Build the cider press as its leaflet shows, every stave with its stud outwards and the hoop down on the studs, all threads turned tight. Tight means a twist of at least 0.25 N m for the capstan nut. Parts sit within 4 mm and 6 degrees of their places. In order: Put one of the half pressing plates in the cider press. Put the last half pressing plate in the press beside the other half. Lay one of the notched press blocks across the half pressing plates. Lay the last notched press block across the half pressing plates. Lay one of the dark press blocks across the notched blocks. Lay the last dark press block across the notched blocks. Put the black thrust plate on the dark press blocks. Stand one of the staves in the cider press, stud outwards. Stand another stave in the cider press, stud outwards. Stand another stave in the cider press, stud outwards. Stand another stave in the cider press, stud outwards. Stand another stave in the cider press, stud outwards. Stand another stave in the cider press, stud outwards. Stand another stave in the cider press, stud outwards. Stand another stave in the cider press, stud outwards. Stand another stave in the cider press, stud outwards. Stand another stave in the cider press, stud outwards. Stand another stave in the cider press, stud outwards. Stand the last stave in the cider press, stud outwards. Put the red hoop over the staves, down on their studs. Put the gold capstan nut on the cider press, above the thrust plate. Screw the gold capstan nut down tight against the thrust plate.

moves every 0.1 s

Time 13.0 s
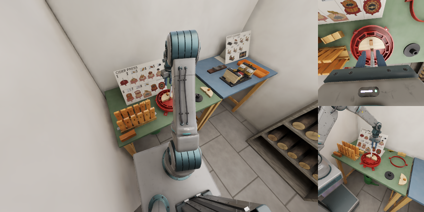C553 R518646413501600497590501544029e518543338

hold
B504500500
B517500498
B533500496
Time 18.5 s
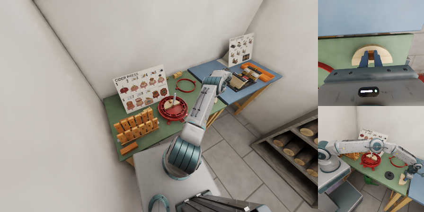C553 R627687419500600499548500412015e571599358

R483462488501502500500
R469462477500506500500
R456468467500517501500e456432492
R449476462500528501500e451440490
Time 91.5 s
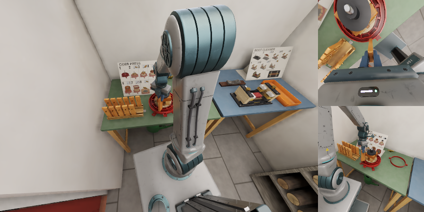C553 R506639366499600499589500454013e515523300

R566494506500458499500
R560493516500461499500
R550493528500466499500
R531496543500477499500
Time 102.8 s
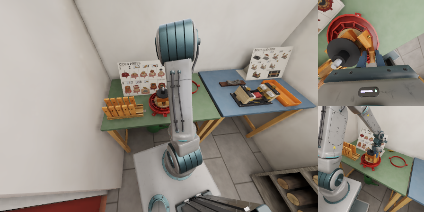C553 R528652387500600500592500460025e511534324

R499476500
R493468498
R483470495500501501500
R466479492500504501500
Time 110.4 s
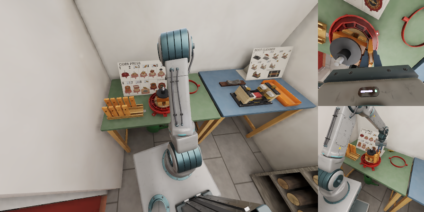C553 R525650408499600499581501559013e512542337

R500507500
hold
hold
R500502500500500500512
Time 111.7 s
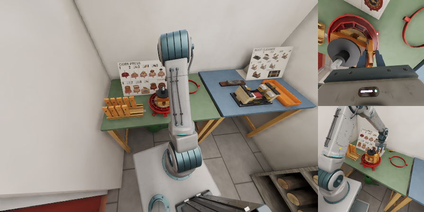C553 R525652409499600499581501559025e512543338

R498474500
R490464498500505500500
R480466496500512500500
R466475495500524500500
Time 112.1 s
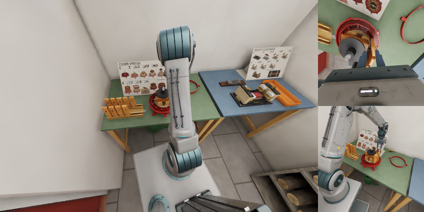C553 R521640408499600500585501553025e511539332

R455487494500534500507
R448498493500539500500
R448505493500541500500e466504492
R450509492500541500500
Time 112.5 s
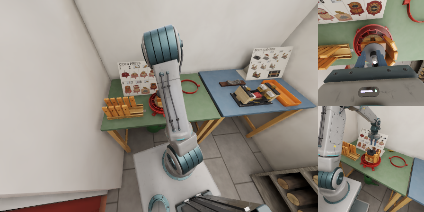C553 R505637406500600500599500512032e500538327

R450511492500541501500
R450512492500541501500
R451512491500542501500
R451513489500542500500
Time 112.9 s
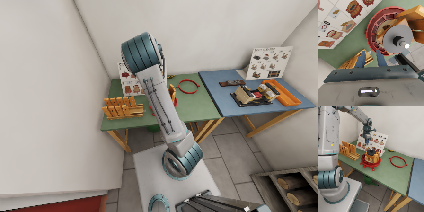C553 R484642403500600500589500455032e486542324

R451513487500541500500
R451512486500541501500
R452512484500541501500e466515485
R453512481499538501500e467515483
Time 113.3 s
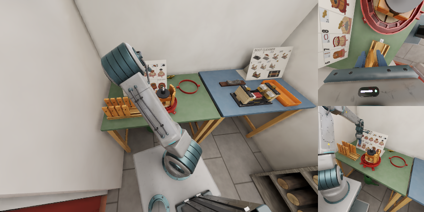C553 R462648397500600500543500410032e473547319

R454512479499532500500
R463510482500521500500
R475507487500510500500
R488503493500503501500
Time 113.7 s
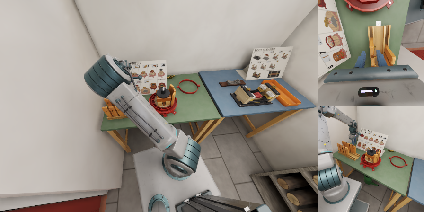C553 R447652390500600499512499401032e464552314

hold
R500500499
R500500500500500500500
hold
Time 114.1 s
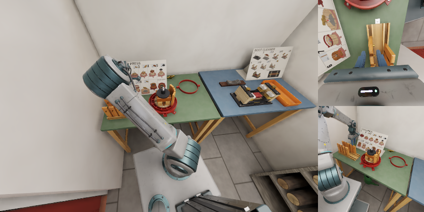C553 R446652389499600499511499401032e463552313

R501502500
R502508500
R503515500499501499500
R502518501
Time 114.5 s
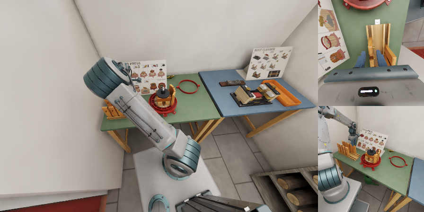C553 R447656389500600498511498401032e462553314

R501517501
R501514500
R501512499
R500510500
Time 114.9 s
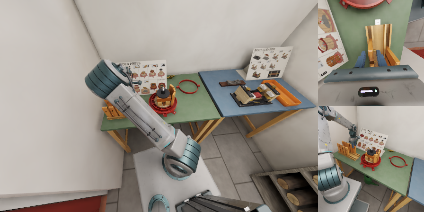C553 R447662389500600498510498401032e461556316

R500507500
R500504500
hold
hold
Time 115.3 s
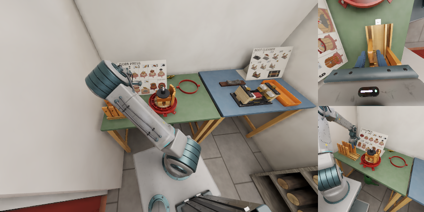C553 R447663389500600498510498401032e461557317

R500499500500500500468
hold
hold
hold
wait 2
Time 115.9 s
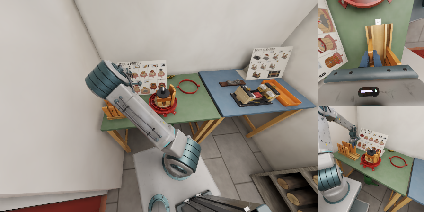C553 R447663389500600498510498401013e461557317

R500488500
R502476499
R509468495
R519468489
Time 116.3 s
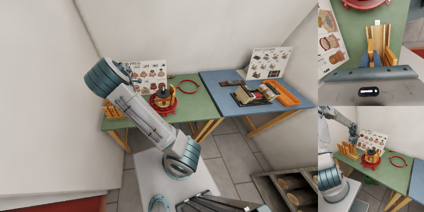C553 R448656388500600499511499401013e463552314

R533472481500498500500
R546477474500496500500
R553481470500491500500
R555483470500487500500e538468478
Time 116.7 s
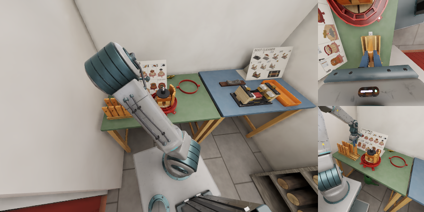C553 R464645379500600499517499401013e475539306

R557485474500485500500e540472481
R559487479500484499500e542476487
R562489489499484499500e541481494
R563492497500484500500e536487500
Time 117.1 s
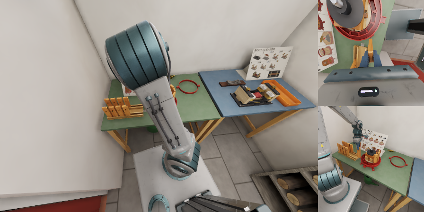C553 R488640370500600499538500407013e492529300

R562495508500484500500
R561497516500484500500
R555500521500488499500
R547503519500492499500
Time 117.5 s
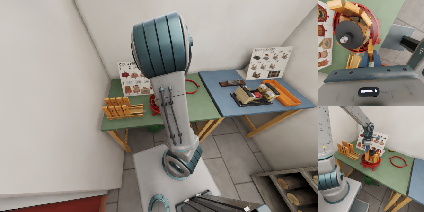C553 R512639375499600499556500417013e501527305

R531508513
R518512507500498500500
R507509503
hold
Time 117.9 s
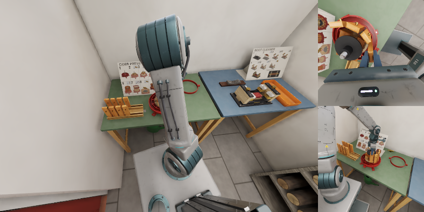C553 R521642378499600499560499420013e501530312

hold
hold
hold
R499507500500500499500
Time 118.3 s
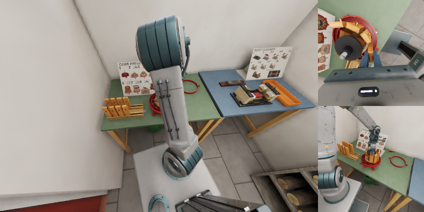C553 R521643378499600499560500420013e501530312

R499514501
R499518501500501499500
R500517500
R500515499
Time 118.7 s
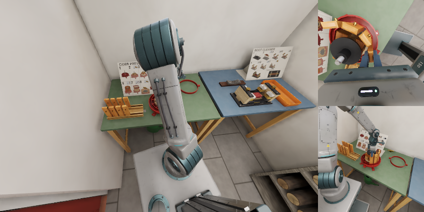C553 R521649379501600499559499419013e499532316

R500513500
R500508501
hold
hold
R500500500
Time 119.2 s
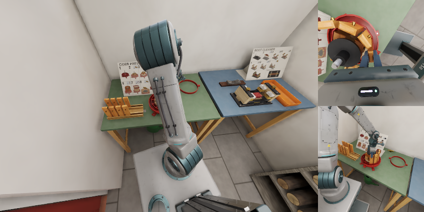C553 R521652379500600499559499419013e499533318

hold
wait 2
R500500500500500500512
hold
hold
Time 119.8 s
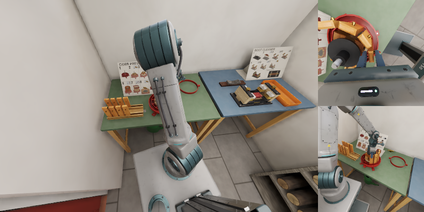C553 R521652379500600499559499419025e499533318

hold
hold
hold
hold
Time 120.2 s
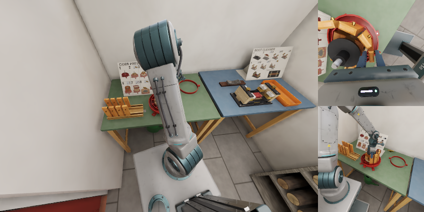C553 R521652379500600499559499419025e499533318

hold
R500488500
R499477500
R492471498
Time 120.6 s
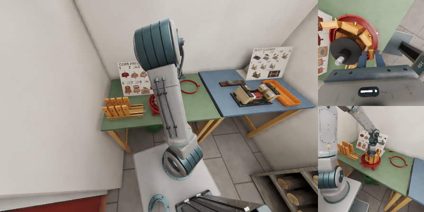C553 R521648379500600499559499419025e500532315

R481474497
R463482495500501500500
R448492493500503500507
R439503492500507500500
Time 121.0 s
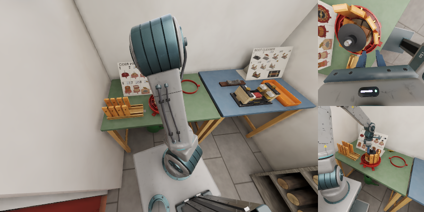C553 R510640377500600499558499419028e498529307

R436509492500512500500
R436511492500515501500
R436511491500515501500e466512492
R437512491500515501500
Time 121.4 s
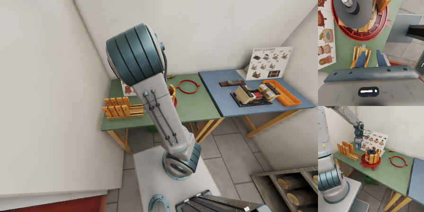C553 R482644374500600499541499409032e486532304

R436512491500515500500
R437512491500515500500
R438512491500514501500
R440511492500513501500
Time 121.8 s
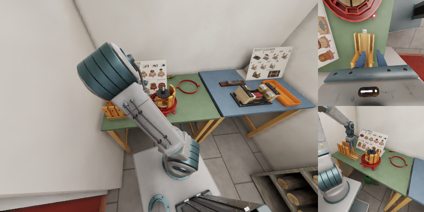C553 R456649370501600499521499402032e472539300

R445510493500510501500
R457507494500506501500
R471505496
R486502498
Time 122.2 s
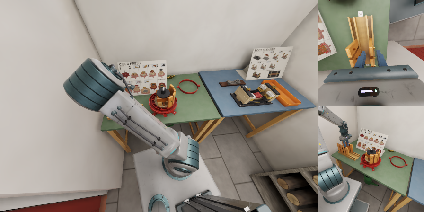C553 R438652368500600499511499401032e463545299

hold
hold
hold
hold
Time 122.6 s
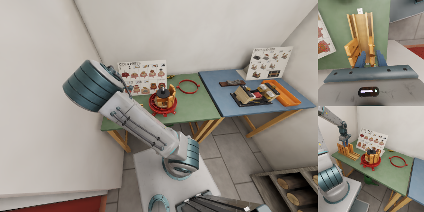C553 R437652368500600499511499401032e463546299

R502508500500501500500
R503515500
R503518500
R501515501
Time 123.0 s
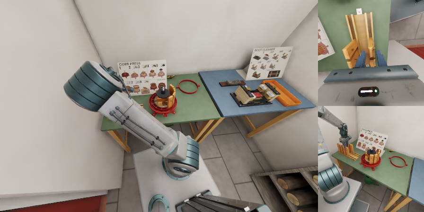C553 R438657368500600499510499401032e461547300

R500514500
R500512500
R500510500
R501507500
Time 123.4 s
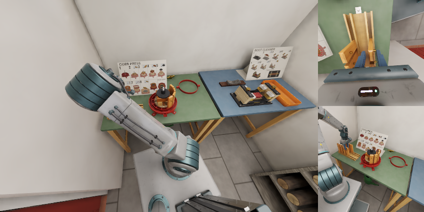C553 R438662368500600499510499401032e460550302

hold
hold
hold
R500500500500500499468
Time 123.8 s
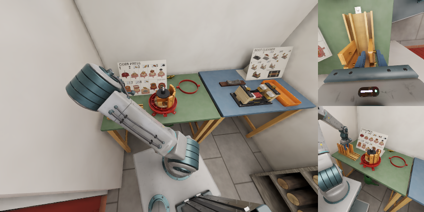C553 R438663368500600499510499401032e459550302

hold
hold
R500500500
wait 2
R500487500
